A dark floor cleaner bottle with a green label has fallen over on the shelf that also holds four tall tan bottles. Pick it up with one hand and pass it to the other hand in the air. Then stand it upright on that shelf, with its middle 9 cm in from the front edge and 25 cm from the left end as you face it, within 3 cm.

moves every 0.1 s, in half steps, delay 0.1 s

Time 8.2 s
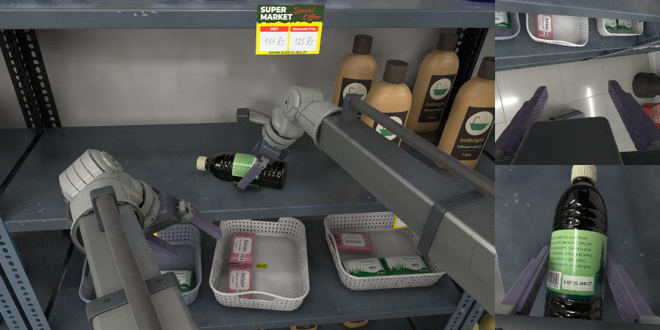C534 R499628430460586532523475594065e534574387 L478626373547582534587450502080e461574329

R501454497e500460500 L501456497e500460500
R503458496e501466497 L501462497e500466500
R503474496 L503478496
hold
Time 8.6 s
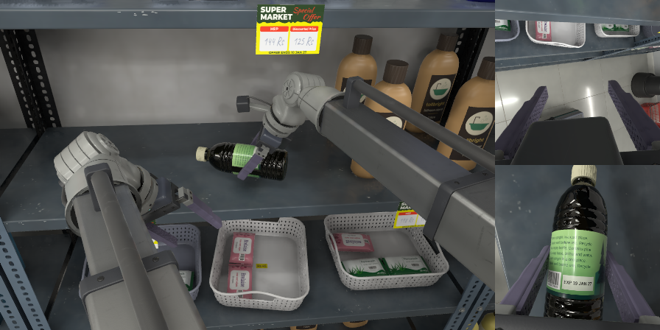C534 R499621431460586532523475594065e534567387 L478619373546582534587450502080e461567329

hold
hold
hold
R485486492502502508500 L492488515504498494500
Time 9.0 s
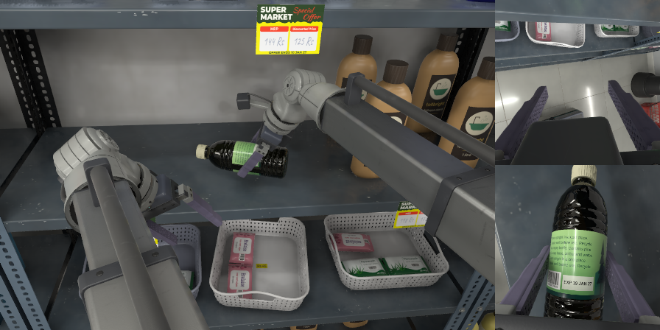C534 R499620431460586532523475594065e534566387 L478618373546582534587450502080e461566329

R463478487505506515500 L479476535509496487500
R440468482507508523500 L462462554515494480500
R426460480508510530500 L451452565518492473500
R423452477507512532500 L444444569520492473500
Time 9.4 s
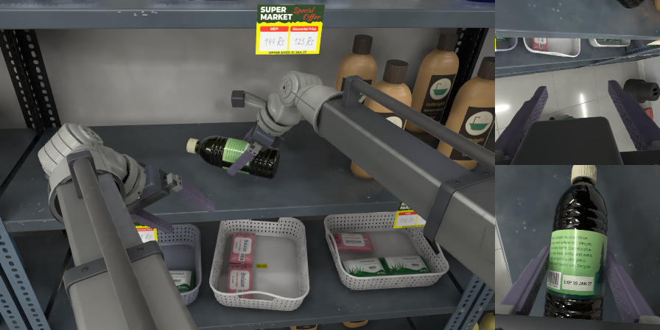C534 R492617429453580536529475593065e532566383 L474614379552576540582443501080e454566332

R422448475507512534500 L443440565522494472500
R424446476507510534500 L441436562523496474500
R429444476508510531500 L442436559523496474500
R428442475507510532500 L445430557523498474500
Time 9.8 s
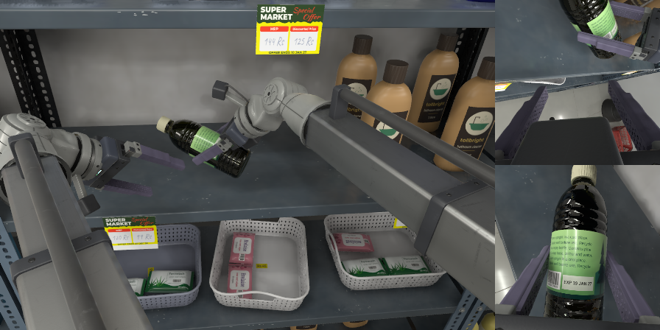C534 R475608425439565544542479589065e526567375 L461603393563558552570428495080e436567340

R430442474507512532500 L454430557523502474500
R443448478505510529500 L480450552516506481500
R460458481504506522500 L504470545508510489500
R482476491 L515486526
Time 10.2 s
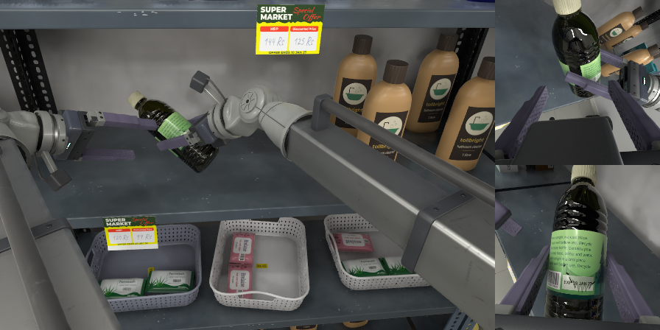C534 R462598421431550551551485584065e518566366 L452592404571540558557420484080e422566349

R497488495502500504500 L508492507501502497500
L505494496
hold
hold
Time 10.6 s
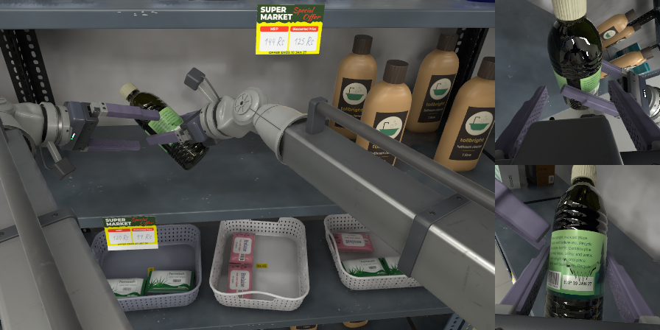C534 R457594419428544553554488583065e516566364 L453590409575536556554418481080e421566354

hold
hold
R505496496
hold
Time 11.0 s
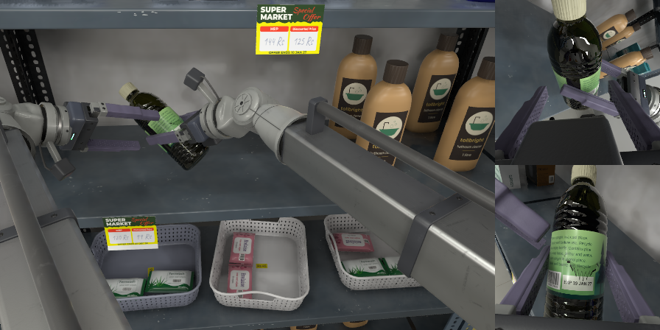C534 R457595419428544553554488583065e516566364 L453590409575536556554418481080e421566354

R505496496
hold
hold
L514500511498504501500
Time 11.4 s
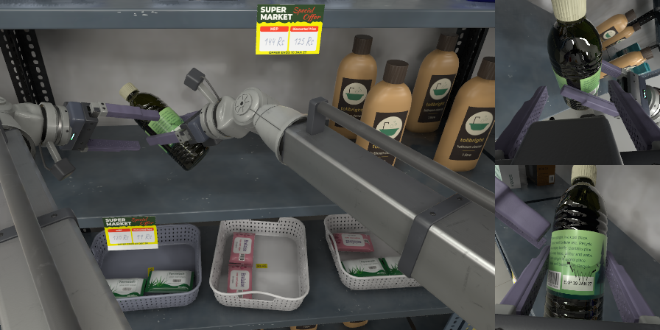C534 R458595419428544553554488583065e516566364 L453590409575536556554418481080e421566354

L525504528496508502500
L534508539495510503500
L535508541495510503500
L532506535495508503500
